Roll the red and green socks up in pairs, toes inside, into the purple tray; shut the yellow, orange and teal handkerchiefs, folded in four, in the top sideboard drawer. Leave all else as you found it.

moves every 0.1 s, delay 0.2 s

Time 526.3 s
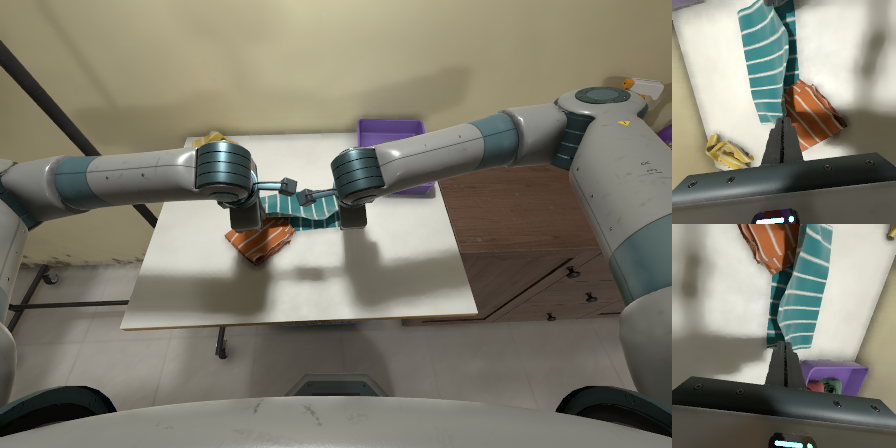C556 R502647359495589546491454588002e588572339 L453643353493591541514541410002e374586318 E500556

R500511504504500501500 L500510503
R501506502
L500502500501500500500
hold
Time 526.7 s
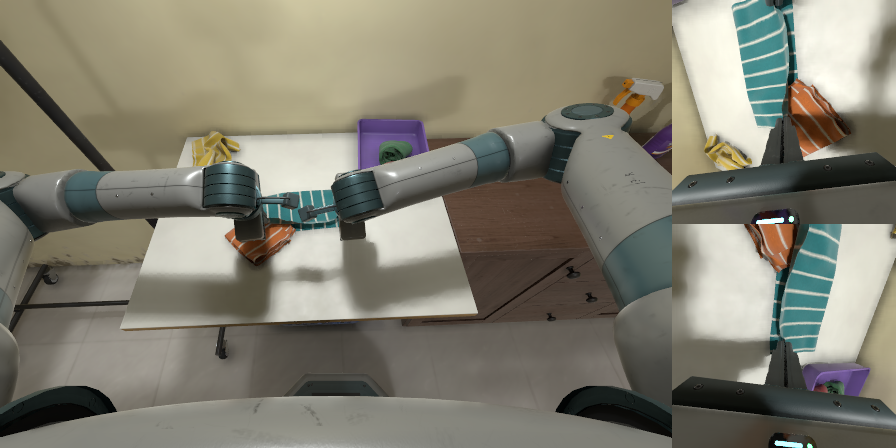C556 R502651360495587550492450586002e588576338 L453646354493590543514544411002e374589317 E500556

L500499499
hold
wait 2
R500499499500500500510 L501499499500500500510
hold
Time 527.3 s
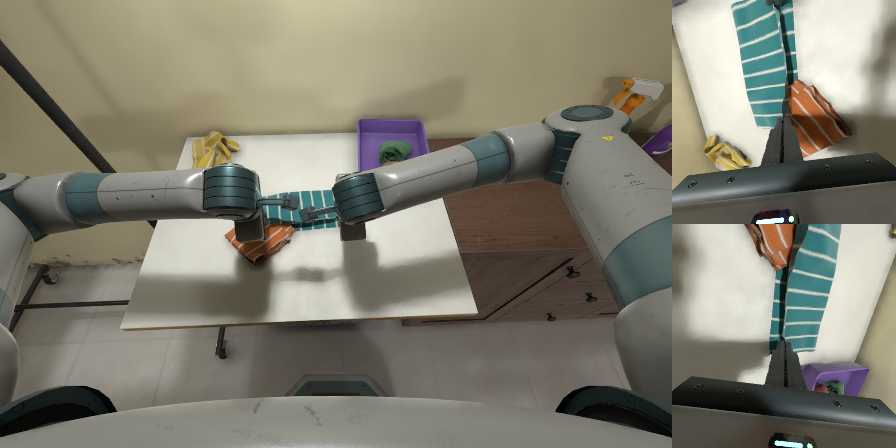C556 R502651360495587550492450586002e588576338 L453647354493590544514544411002e374589316 E500556

hold
L500499499
R501498498500500500510 L500498498500500500510
R501497497 L501497497
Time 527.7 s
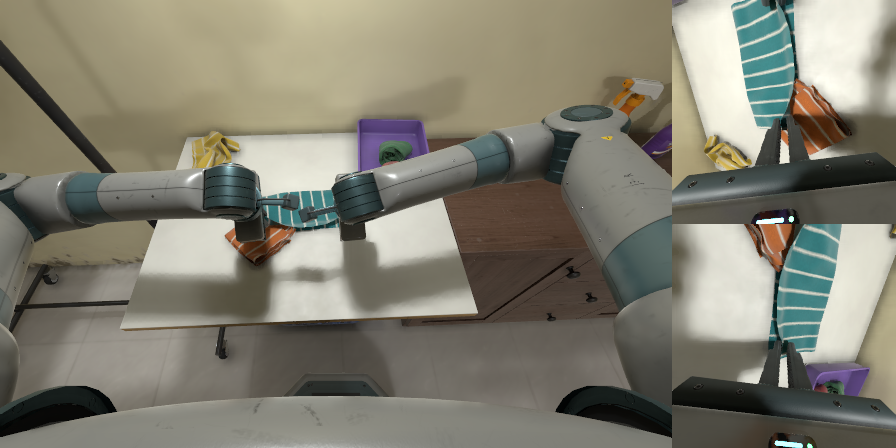C556 R502651360495587550492450586012e588576338 L453647354493590543514544411012e374589316 E500556

R501496495 L501496495
R501496493 L502495494
R501492490500500500503 L502492492
R502485487498500500500 L503486489
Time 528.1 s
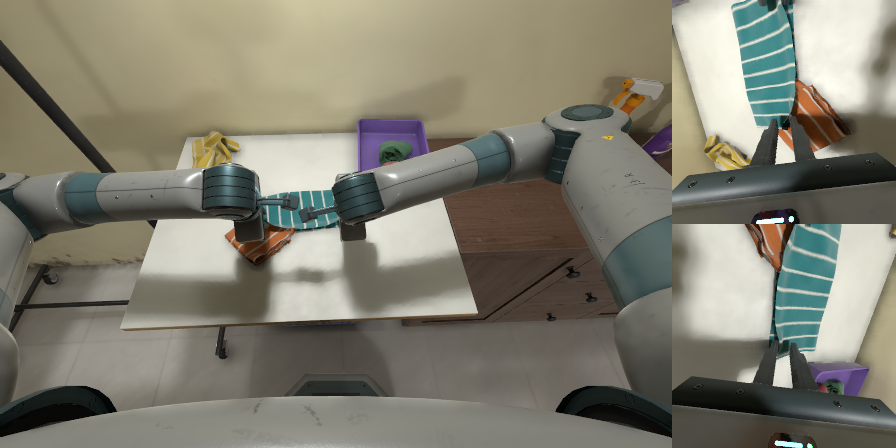C556 R502650359495587550492450586022e588576338 L453646353493590543514544411022e374589317 E500556

R503478489495500499500 L500480489497500500503
R505474494490500498500 L496477493493500499500
R506474500486502498504 L491477499490500499500
R506475503485504499500 L488479503489501498500e487474499
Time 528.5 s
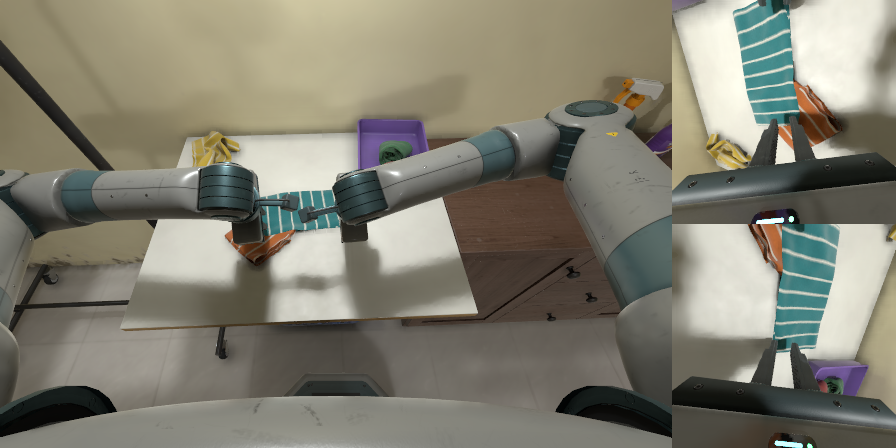C556 R503645356495588547491453588025e589572339 L453641350493591542514542411025e374586318 E500556

R506477504485508501500 L487480505488501498500
R506479505487511502500e505483501 L486480507489500498500
R507481506488513503504 L485481509489500498500
R507483508489514503500 L485482510489500498505
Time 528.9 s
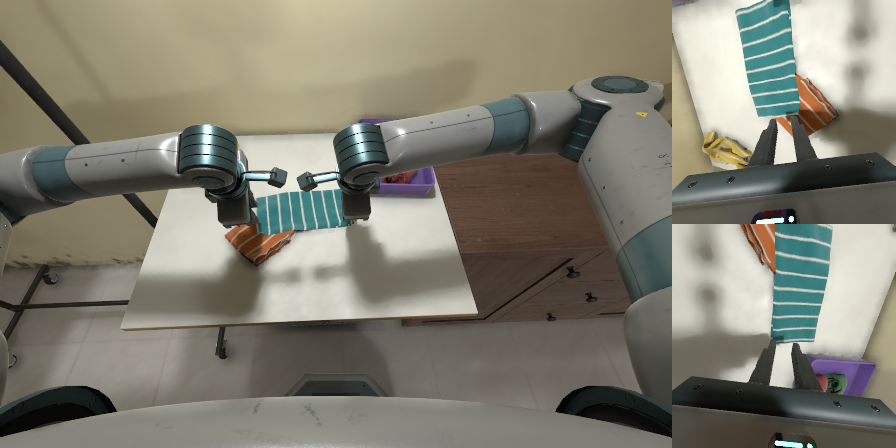C556 R505636357498596529499471596029e591564339 L449633351496596528514528405025e369577317 E500556

R506487508489513502500 L486485510490500498500
R504491506491511502500 L489489509493500499500
R503495504494508501500 L492493507495500499500
L496496503
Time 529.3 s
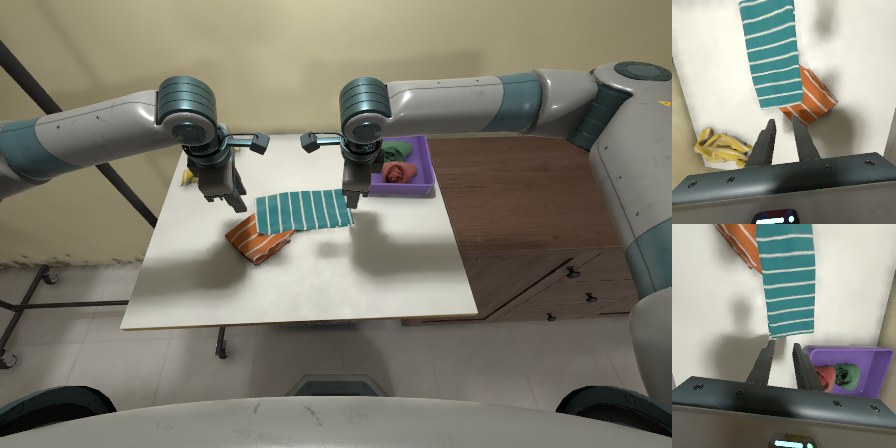C556 R507632360499598517513483598033e592561339 L444628355498599517515517403030e366572316 E500556

R501498500499501500504
R501499499500500500500 L501498499500500501503
R501499499501500500497
L501499499501500500495
